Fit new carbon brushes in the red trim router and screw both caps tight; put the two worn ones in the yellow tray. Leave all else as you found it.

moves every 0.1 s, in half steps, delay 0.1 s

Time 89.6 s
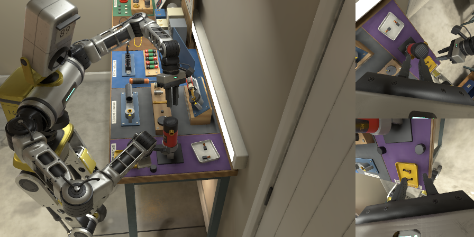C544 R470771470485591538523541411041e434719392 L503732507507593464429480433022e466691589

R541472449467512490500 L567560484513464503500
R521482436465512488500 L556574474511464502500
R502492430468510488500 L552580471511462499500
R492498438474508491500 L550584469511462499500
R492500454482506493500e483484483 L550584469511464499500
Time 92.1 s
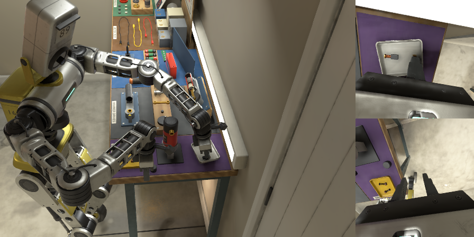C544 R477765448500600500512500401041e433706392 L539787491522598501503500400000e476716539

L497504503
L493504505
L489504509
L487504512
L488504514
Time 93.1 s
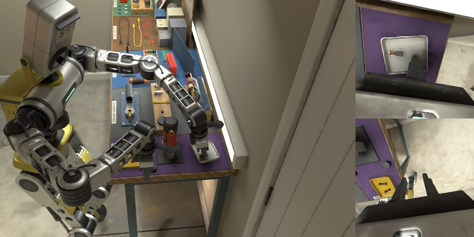C544 R477765448500600500512500401041e433706392 L536787494522598501503500400000e477714545

L504472501498496499500
L507488501500490497521
L513494503501484496500
L517494504501480493500
L515496505501482493500
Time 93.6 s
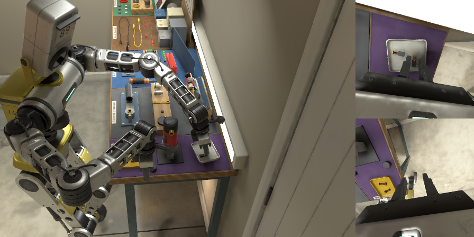C544 R477765448500600500512500401041e433706392 L538782494524597503512500401021e477711545

L510498503501488496500
L506498502501494498500
hold
hold
L500512500500498500500
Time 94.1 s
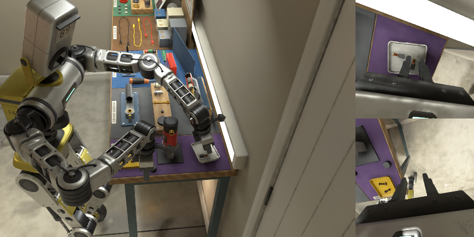C544 R477765448500600500512500401041e433706392 L540781495527596506520500402021e477711543

L501522498
L500530497500498500500
L500530497
L500524500
L500514500
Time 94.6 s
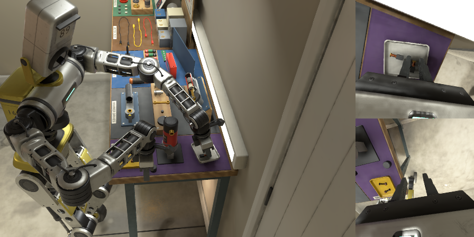C544 R477765448500600500512500401041e433706392 L540787495527596506521500402021e477715541

L500508500
hold
hold
L500498500500500500479
hold
L500500500
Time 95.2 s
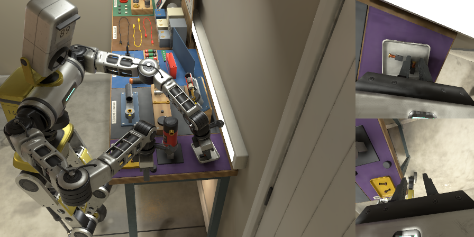C544 R477765448500600500512500401041e433706392 L540789495527596506521500402021e477716540

hold
L500498500
L500480500
L500466500503506500500
L500474500511542502500e502478504
L500490500522582505500
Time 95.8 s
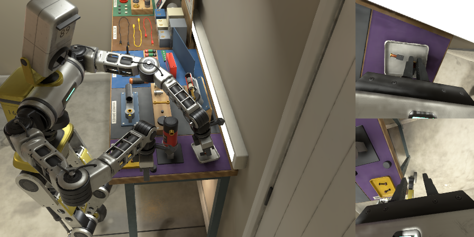C544 R477765448500600500512500401041e433706392 L540785495527596506520501402010e477713541

L500500500529600506500
L500498497526598507500
L493486484516568506500
L489468470503536505500
L480448446499528507500
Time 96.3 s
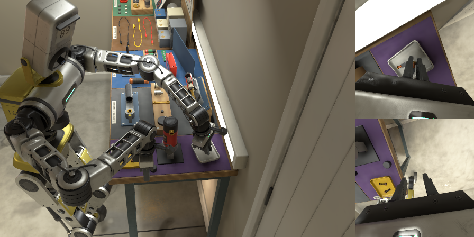C544 R477765448500600500512500401041e433706392 L540782493526596505447519418010e477712541

L474432433498532509500
L470424424495536509500
L471424423494538510500
L471424423495538509500
L469426426493536508500
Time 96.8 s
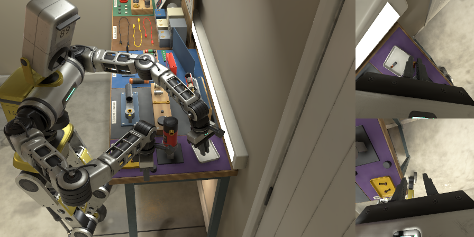C544 R477764449500600500512500401041e433706392 L533765476519598495423512438010e474705532

L459436444492536506500
L446452467492536506500
L439474498493532505500
L433492519492528503500
L429498531492528503500
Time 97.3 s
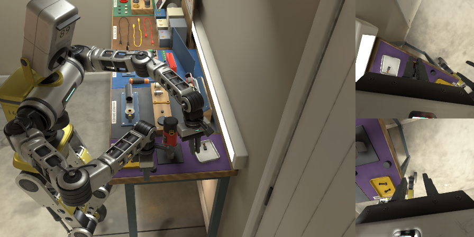C544 R477765448500600500512500401041e433706392 L520750464510598484406504466010e473698532

L422500539493528505500
L428500541495524503500e503488582
L453502536496514502500
L478502526497506503500
L492502512500502503500
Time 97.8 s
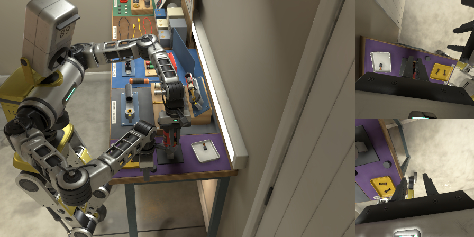C544 R477764449500600500512500401041e433706392 L503749473504597477401501487010e476695554

hold
hold
hold
L502502504
L502502507
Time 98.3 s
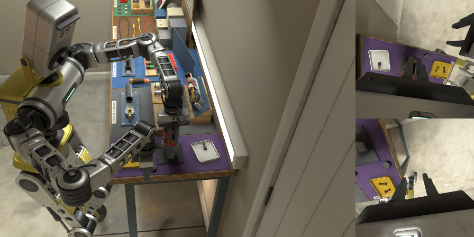C544 R477765448500600500512500401041e433706392 L502750475503597477401500488010e476695556

L501500508500502500500
L499500510
L498500511
L498500511
L498500514
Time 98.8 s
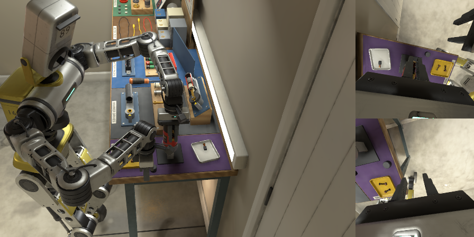C544 R477765448500600500512500401041e433706392 L501750477502597477401500489010e476696558

L499500520
L499500520
L498500517
L498500511
L500500506
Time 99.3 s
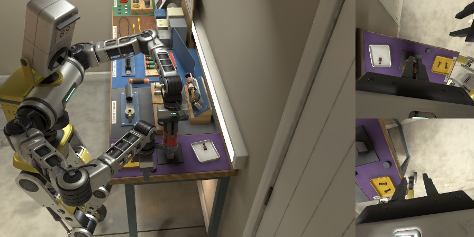C544 R477765448500600500512500401041e433706392 L501750482503597477401500489010e476696563

hold
L500500503500500500512
hold
hold
hold
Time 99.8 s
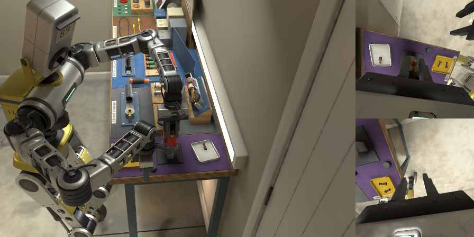C544 R477765449500600500512500401041e433706392 L501750483503597476401500489022e475696564

L500498494
L501486477
L506472463
L511462478503500500500
L516458506504500501500
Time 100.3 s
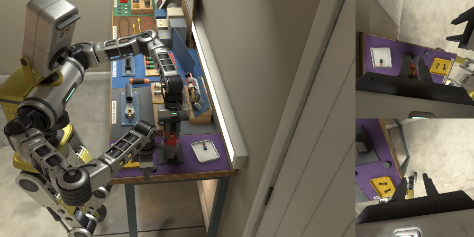C544 R477765448500600500512500401041e433706392 L502746478502597477401500489022e476694559

L525448529504500501500
L534448537507498501500
L541488541510498501500
L547536543510498501500
L553568546510498501500
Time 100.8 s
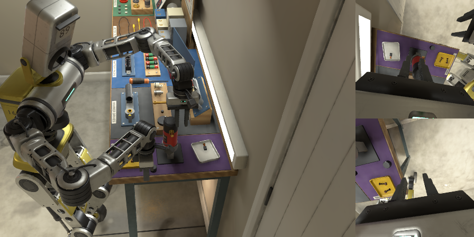C544 R477764448500600500512500401041e433706392 L510738486502599483401500488022e475690558

L553580546510500501500
L553584546510500501500
L552584544510498501500
L552584544510498501500
L553582543510498501500
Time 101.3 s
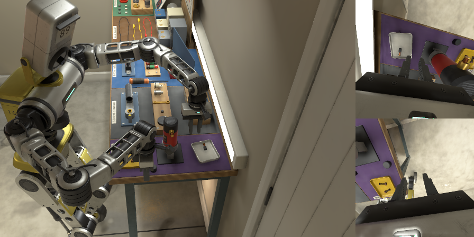C544 R477765448500600500512500401041e433706392 L525760498501600493401500487022e477701557

L553582543508498499500
L547580540508500499500
L533566529506500500500
L520548517503500500500
L509524508
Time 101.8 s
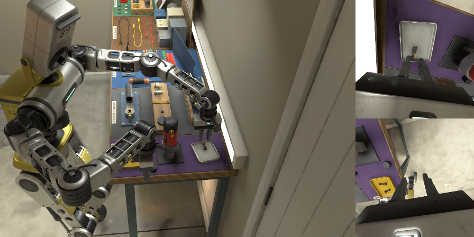C544 R477765448500600500512500401041e433706392 L536780508500600499401500487022e478713549

L503508503
hold
hold
R503510518 L500510497
R509520539 L500520497
R513534564 L498528499
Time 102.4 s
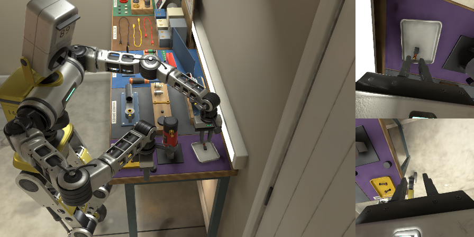C544 R477765450500600500512500401041e434707393 L537782508500600500401500486022e478716547

R518542581 L500530500
R518550587 L500524500
R516552580 L500514500
R509546557
R507536532 L500502500
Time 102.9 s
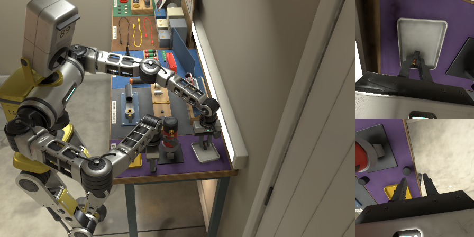C544 R482777470499600499512499401041e446713408 L537789508500600500401500486022e477719546

R502520513
hold
hold
L498500499500498500478
hold
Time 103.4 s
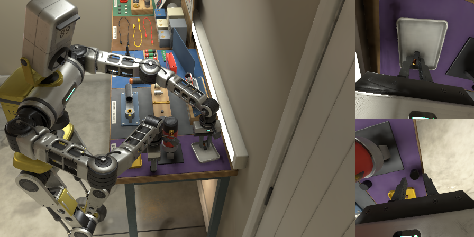C544 R483782474500600500512500401041e448716412 L537789508500600500401500486022e477719546

hold
hold
L502498501
L502482501
L497462500
L490454502
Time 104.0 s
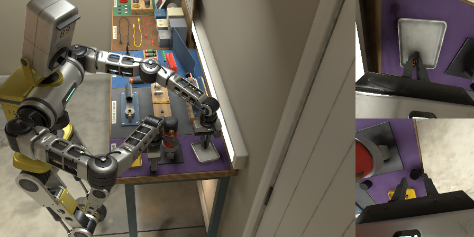C544 R483782474500600500512500401041e448716412 L537787508500600500401500486011e477719546

L479450506500502500500
Re502500501 L464436508499502502500e500448561
L453416512
L447406513497500500500
L444406513
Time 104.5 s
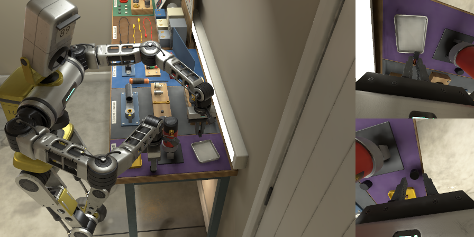C544 R483782474500600500512500401041e448715412 L529769510501600499401501487011e477707559

L444410513499502502500
L440420515499502502500
L426448518499502502500
L414478521
R502500501 L412498517499500502500
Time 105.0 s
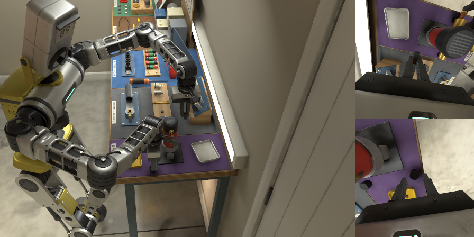C544 R483782474500600500512500401041e448716412 L511749515501600497401501488011e473695575

L424506509497500500500e479492543
L452508498
L479504487
L495502488
hold
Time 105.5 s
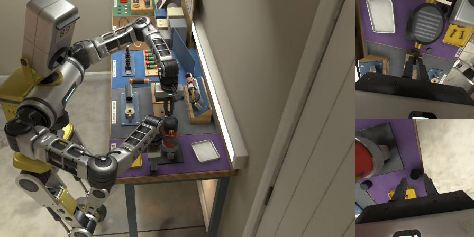C544 R483782474500600500512500401041e448716412 L497750515501600496401501488011e469693584

hold
hold
L501500498
L501500496
L501500490
L502500489
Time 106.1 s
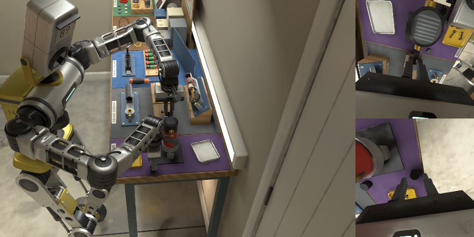C544 R483782474500600500512500401041e448716412 L497750514501600496401500488011e469693583

L502500489
L500500487
L502500486
L503500484
L502500489
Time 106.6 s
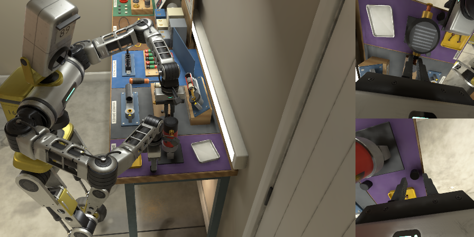C544 R483782474500600500512500401041e448716412 L498750510501600496401500488011e470693580

L500500494
L500500497
L500500500500500500510
L500500500500500500506
hold
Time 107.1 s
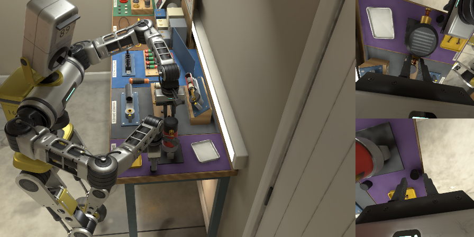C544 R483782474500600500512500401041e448716412 L498750509501600496401500488018e471693579

hold
R500502500
R500510500 L500500503
R500520500
R500528500 L499502507
R500532500 L498502509
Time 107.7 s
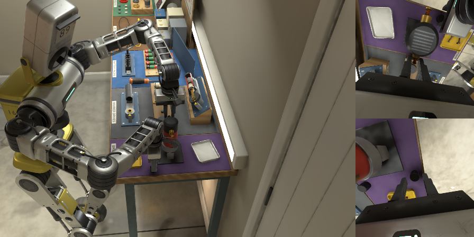C544 R483785474500600500512500401041e448717412 L498750510501600496401500488017e471693579

R500528500 L499502507
R500518500 L500502506
R500508497
hold
R500500500
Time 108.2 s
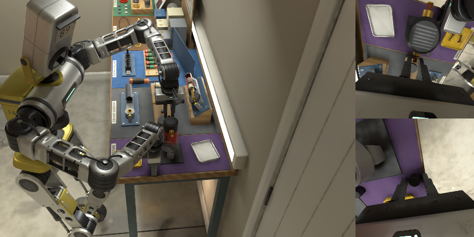C544 R483790474500600500512500401041e448720413 L498751511501600496401500488017e470693580

R500500500500500500460 L500498500500500500483
hold
R500500500
L500500500
R500498500
R502484501503500500500 L500500497
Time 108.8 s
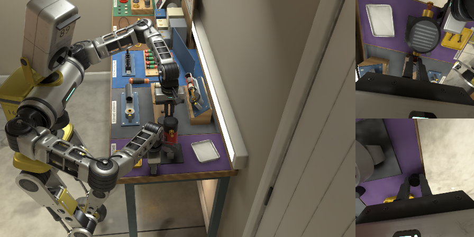C544 R483790474500600500512500401025e448720413 L498751511501600496401500488010e470693580

R504468501507500501500 L501500496
R507462501517500502500 L501500493
R510464503527502505500 L501500493
R512470505534502506500 L501500490
R516474506537502506500
